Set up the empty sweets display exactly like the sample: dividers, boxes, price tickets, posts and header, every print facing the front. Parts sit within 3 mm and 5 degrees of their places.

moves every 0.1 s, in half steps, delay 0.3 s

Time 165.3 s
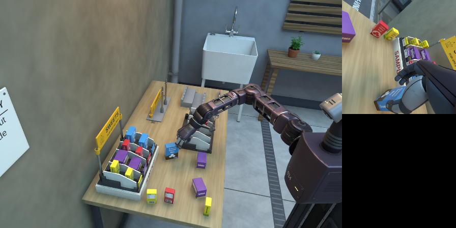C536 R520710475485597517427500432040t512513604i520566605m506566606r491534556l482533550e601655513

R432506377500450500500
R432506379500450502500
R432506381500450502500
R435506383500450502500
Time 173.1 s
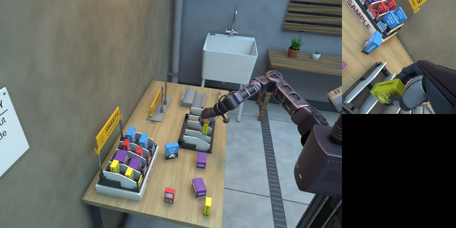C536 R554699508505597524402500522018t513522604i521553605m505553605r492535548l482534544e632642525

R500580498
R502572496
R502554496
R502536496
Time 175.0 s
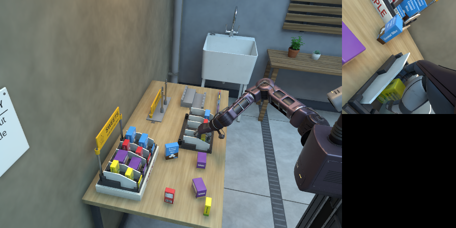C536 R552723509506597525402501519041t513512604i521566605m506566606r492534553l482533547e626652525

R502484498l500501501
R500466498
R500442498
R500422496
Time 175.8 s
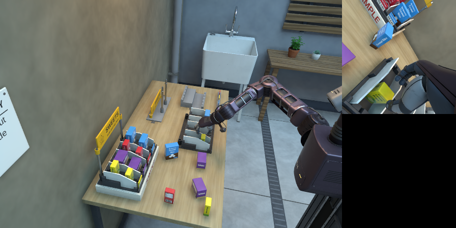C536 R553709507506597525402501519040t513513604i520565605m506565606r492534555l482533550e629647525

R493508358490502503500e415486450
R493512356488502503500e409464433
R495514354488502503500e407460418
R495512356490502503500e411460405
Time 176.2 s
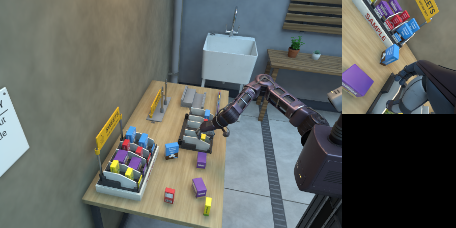C536 R551705482505598519402501521040t513513604i520565605m506565606r492534555l482533550e615643518

R495512356490502503500e416462391
R493512358490502503500e425468384
R495512356490502503500e434476375
R493512356490502503500e444492378
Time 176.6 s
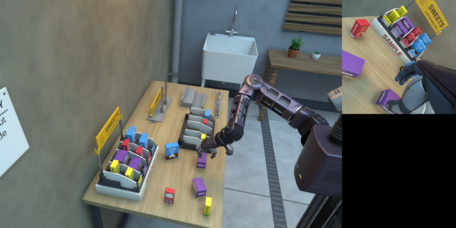C536 R549708452503599512402501522040t513513604i520565605m506565606r492534555l482533550e596635498

R495512360490502503500e455512388
R496514369490500503500e464526399
R497520391492500503500e474528416
R498526429494500503500e482536447
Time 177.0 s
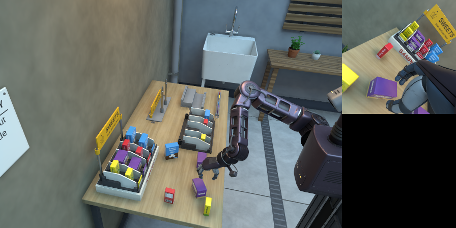C536 R547711424502600505403501523040t513513604i520565605m506565606r492534555l482533550e584633474

R500526464496500502500e488538478
R501514488
hold
hold
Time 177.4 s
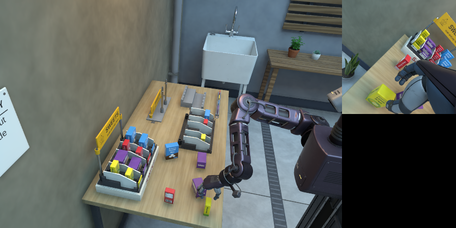C536 R546716407501600501403500524040t513513604i520565605m506565606r492534555l482533550e580640462

R502518500t500505500i500495500m500494500
R504536500e494536501
R506542501t500505500i500495500m500494500
R504536500t500504500i500495500m500494500
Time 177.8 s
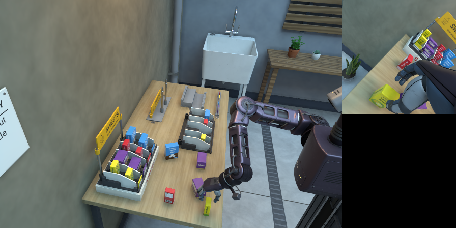C536 R546717407500600500403500524038t513514604i520564605m506564606r492534555l482533550e579642462

R502522500500498502500t500504500i500495500m500494500
Rt500504500i500495500m500494500
Rt500504500i500495500m500494499
Rt500499500i500495500m500499499
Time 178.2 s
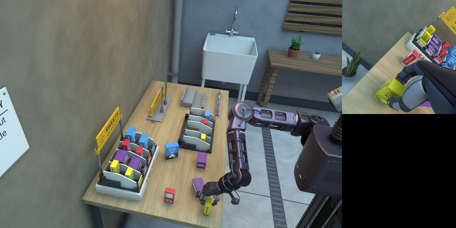C536 R547724408500600500403500523025t513519604i520557605m506556606r492534555l482533550e578648462

Ri500494500
Rt500507499i500498499m499496499
Rt501515497i499497499m499493498r500500498l500500499
Rt502522494i499494497m499491497l500500498
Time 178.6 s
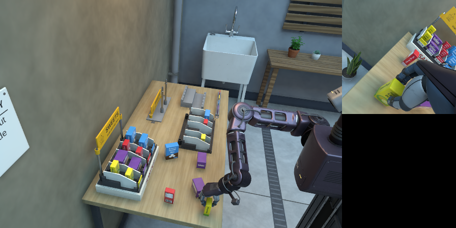C536 R547724408500600500403500523022t513518605i520553606m506554605r492534555l482533550e578648462

Ri499492497m500490496r500500497l501500498
Ri499491497m500489496l501500498
Rr500500498l501501498
R502486498r500500498l500500498
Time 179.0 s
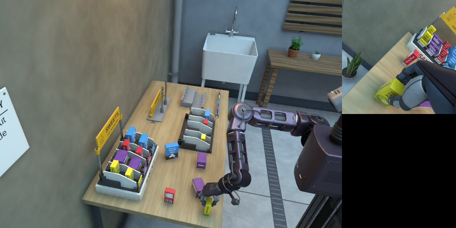C536 R547724408500600500403500523019t513522604i520553605m505553606r492534553l482533548e578648462

R502462498r500500498l500500498e504470500
R501436512e511436507
R498416532m499489495r500500498l500500498e522414531
R496422568e531428564
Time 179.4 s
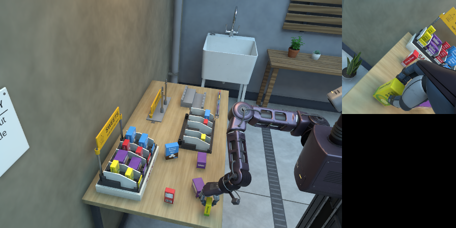C536 R547721408500600500403500523018t513522605i520553605m506553606r492534551l482533546e579646462

R492450604e537458597
R488474630r500501499l500501499e543478614
R488484636e552496621
R488484636
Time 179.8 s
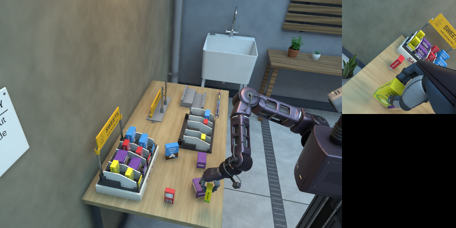C536 R546707420499600500403499523018t513522605i520553605m505552606r492534549l482533544e585632474

R490486636r499501499l500501500
R490484636
R488484634e575500582
R488484634e574510573
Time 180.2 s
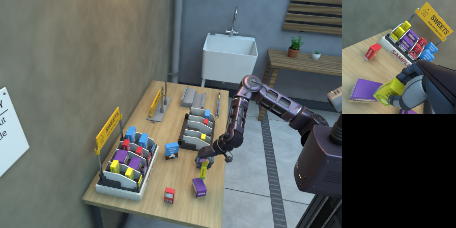C536 R543704448500600500403500523018t513522605i520553605m505552606r492535548l482534543e597632498

R488484632e574524569
R488484634e569534561
R488484634
R488484630
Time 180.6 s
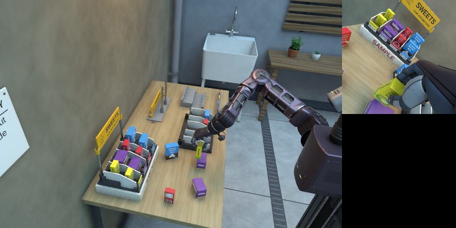C536 R541701476500600500403500523018t513522605i520553605m505552606r491535548l482535543e612635514

R489486622
R490496598
R494512566
R498518532
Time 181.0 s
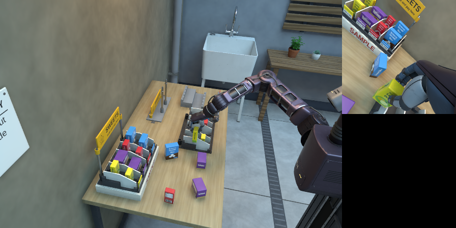C536 R539699503500600499403500523018t513521605i520553605m505552606r491535548l482535543e623639521

R499510510
hold
hold
hold
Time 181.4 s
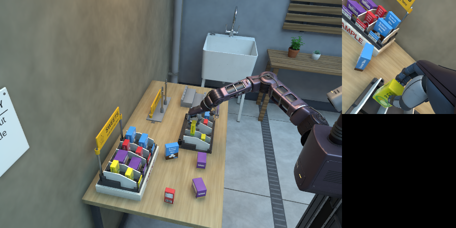C536 R538701512500600500403500523018t513521605i520553605m505552606r491535548l482535543e625642523

hold
hold
R500498496
hold
hold
R502500496
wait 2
R498512498500494502500
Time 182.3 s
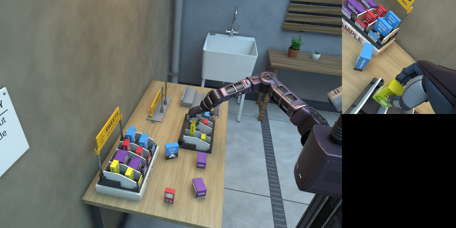C536 R538701512500600500403500523018t513521605i520553605m505552606r491535548l482535543e625642523

R496528498500492502500
R498544498500494502500t500519494r500501499
R500550498
R500544498
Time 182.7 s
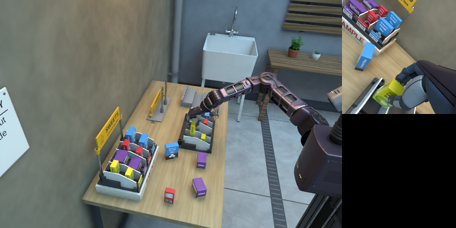C536 R537704512499600500402499520018t513521605i520553605m505552606r491535548l482535543e624644523

R500528496
R502514496
hold
hold
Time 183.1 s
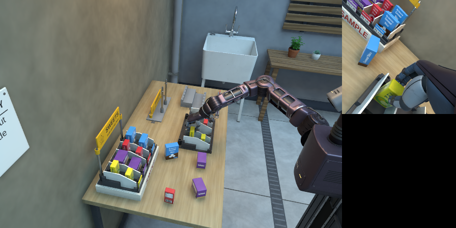C536 R537713512499600500402499519018t512521605i520553605m505552606r491536547l482535543e623647523

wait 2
Rm499488494
Rt501510498i499496499m500494498
R500498498t500501500i500500501m500500501
Rt500498500i500502500m500502500
Rt500496500i500504500m500504500
Rt500491499i500511499m500513499r500500501l500500501
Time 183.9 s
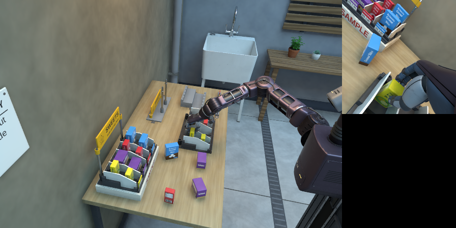C536 R537713512499600500402499519021t512520605i520554606m505553606r491536547l482535543e623648523

Rt500491499i500511499r500498503l500499503
Rt500496500i500508500r500498505
Rm500502500r500499503l501499504
Rr500500502
Rr500500502l501499503
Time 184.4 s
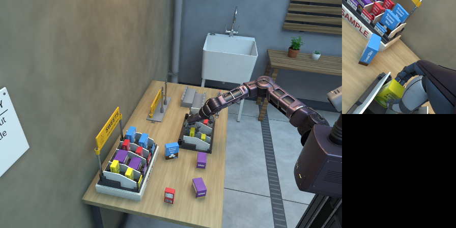C536 R537713512499600500402499519040t512512604i520564605m505565605r491535549l482534545e623648523

Rt500501500
R502496498r500500502
R502486498r500500502l500500501
R500466498
R501446494502498500500
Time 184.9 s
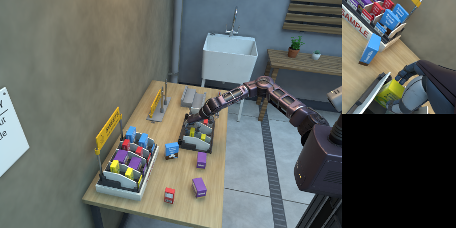C536 R537713512499600500402499519041t512512605i520566605m505566605r492534553l482533549e623648523

R499430492r500500501
R492438465502486500500
R477464423506466499500
R465490387508448499500
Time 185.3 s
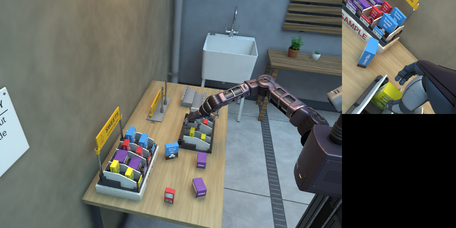C536 R537706512499600500402499518040t512513605i520566605m505566605r492534555l482533550e624644523

R459510370510442499500e436496462
R459518368510440501500e431500455
R461522368510440503500e428506449
R461520368508440503500
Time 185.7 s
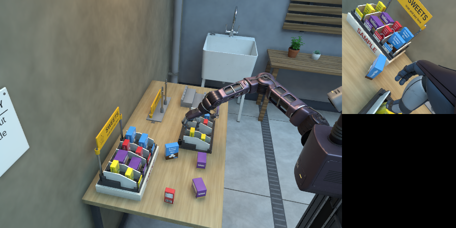C536 R532700496499600504400499492040t512513605i520566605m505566605r492534556l482533550e615642518

R462520366507440505500
R461520368509442505500
R461522368509440507500
R463522371507440507500e437540418
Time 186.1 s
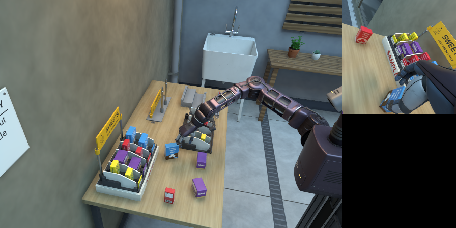C536 R523704470495599510412500452040t512513605i520566605m505566605r492534556l482533550e600645507

R463522371505440509500e441542408
R463518375505442511500
R466520383505446511500
R475526408505456509500
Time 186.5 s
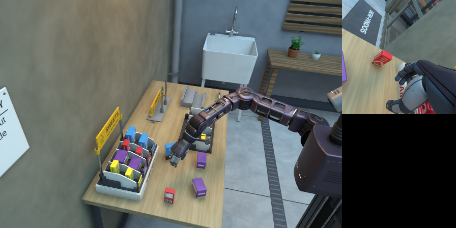C536 R515709444486598511439501421040t512513605i520566605m505566605r492534556l482533550e587653490

R485530442503472504500
R493526471502486504500
R499514490
hold
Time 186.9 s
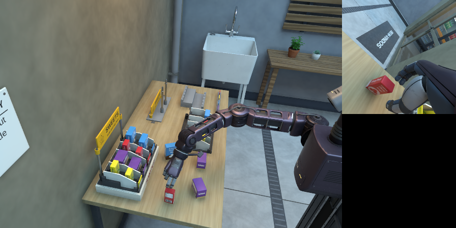C536 R508714422478597508470501405040t512513605i520566605m505566605r492534556l482533550e580662471

hold
hold
hold
hold
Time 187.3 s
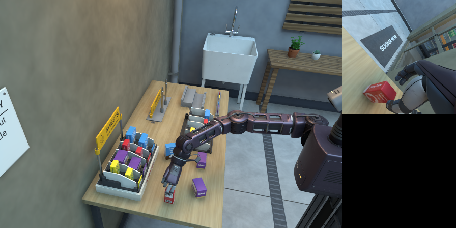C536 R507716420476597507473500404040t512513605i520566605m505566605r492534556l482533550e580664469

R500498500
hold
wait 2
R504518498t500505500i500495500m500495500
R506536499500502500500
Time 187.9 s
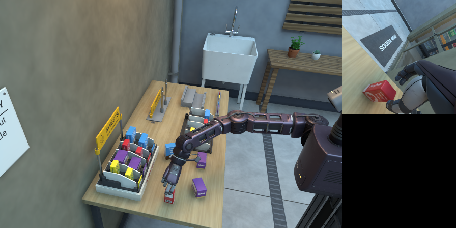C536 R507716421476597507473500404040t512513605i520566605m505566605r492534556l482533550e580664469

R504542498t500505500i500495500m500494500
R504536498498502498500t500505500i500495500m500494500
R502520498t500504500i500495500m500494500
R502508498500502500500t500505500i500495500m500494500
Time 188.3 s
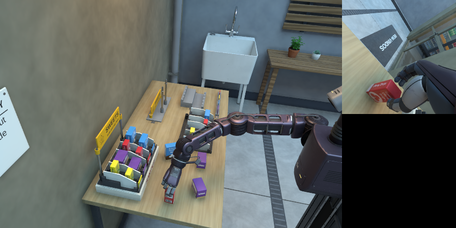C536 R507722421477597507472500404031t512517605i520561605m505561606r492534556l482533550e580667469

Rt500505500i500495500m500494500
R502498498t500501500i500495500m500499500
Rt500502499i500499499m500498499
Rt501509498i500497499m500495498r500500499
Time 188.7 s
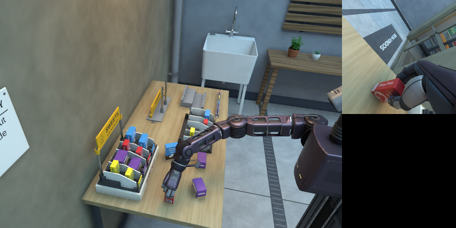C536 R508725420477597507471500404021t512521605i520556606m505555606r492534556l482533550e580669469

Rt502517495i499494498m499492497r500500497l500500498
Rt502520494i499492498m499490496l501500498
Ri499491497
Rr500500498l501500498
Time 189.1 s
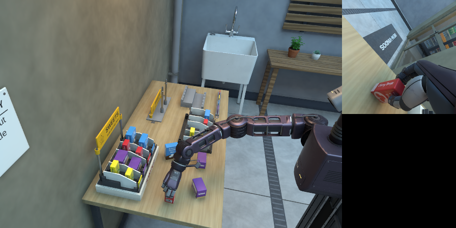C536 R508725421477597507471500404020t512522605i520554605m505554606r492534554l482533549e580669469

Rr500500498
R502486500r500500498l500500498
R504464502
R509446523500508500500r500500498l500500498e503456541
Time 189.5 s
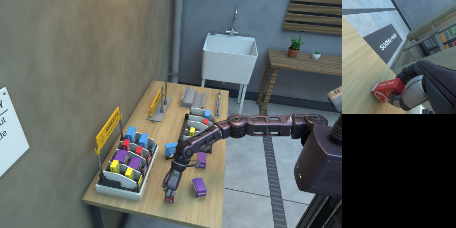C536 R508725421477597507471500404019t513523604i520554605m505554606r492534552l483533547e580669469

R519442557500520500500e519442579
R529448592500532500500e530436602
R535456613500540500500r500501498l500501499
R538462621500542500500
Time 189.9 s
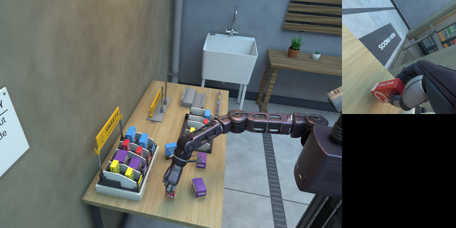C536 R509716426478597508465500406019t513523604i520554605m505554606r492534550l482533545e582661477

R538464621500542500500
R538466619500542498500
R538466619500544498500r500501499l500501499e564456570
R538466621500544498500e567464564
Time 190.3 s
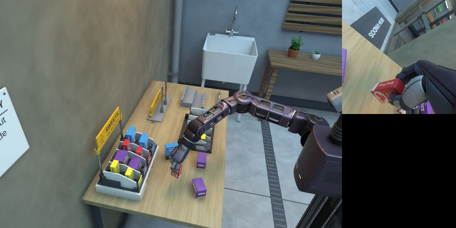C536 R516708450480597514440500420019t513523604i520554605m505554606r492534548l482534544e592650498

R538464623500544500500e567470558
R536466621500542500500e568480553
R536466621500542500500e567484546
R536466621500544498500e564490540
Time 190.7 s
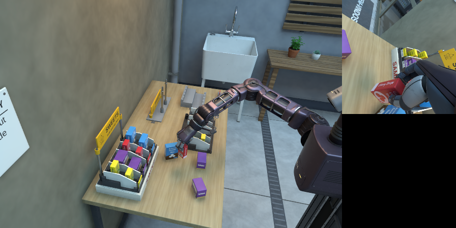C536 R524701476486597519419500442019t513523604i520554605m505554606r492535547l482535543e606643511

R536464621500544498500e560490533
R536464621502544500500e557494529
R536464621502542500500e553496525
R538466623502542500500e546496520
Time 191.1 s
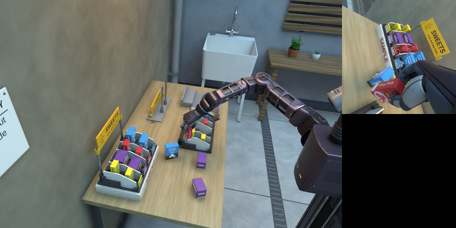C536 R532694501492597522405500469019t513523604i520554605m505554606r492535547l482535543e619640520

R536464623500544500500
R536470621500544500500
R536480619500542498500
R529512596502534498500
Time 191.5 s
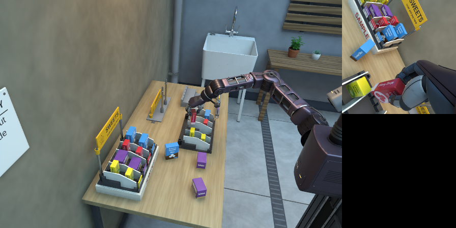C536 R539688526499597523400499499019t513523604i520554605m505554606r492535547l482535543e629640524

R516560552502518500500
R504582517502506500500e498526504
R500572500e492518501
R500542496
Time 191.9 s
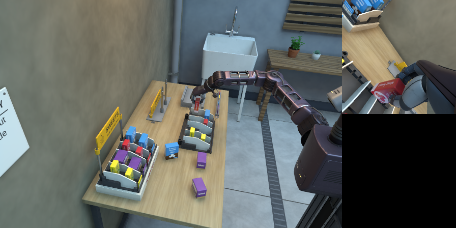C536 R545691546505597523402500522018t513523604i520554605m505554606r492535547l482535543e633643526

R502520496
hold
hold
hold
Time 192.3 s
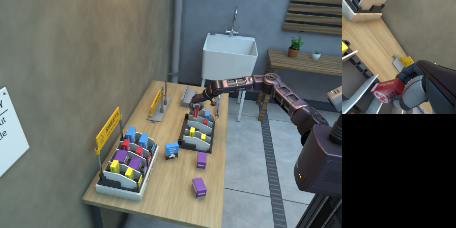C536 R545701546505597523402500522018t513523604i520554605m505554606r492535547l482535543e632645526

hold
hold
R500496496
hold
hold
R500498496t500518495r499501500
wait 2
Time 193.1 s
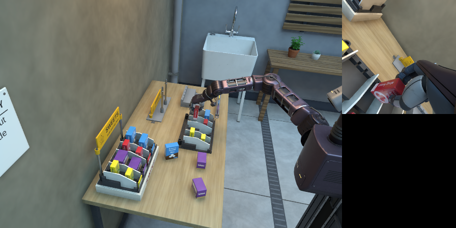C536 R545701546505597523402500522018t513523604i520554605m505554606r492535547l482535543e631645526

R500518498502498498500
R498540498502496496500
R498556498
R500556500t502519494i498491498m500490496
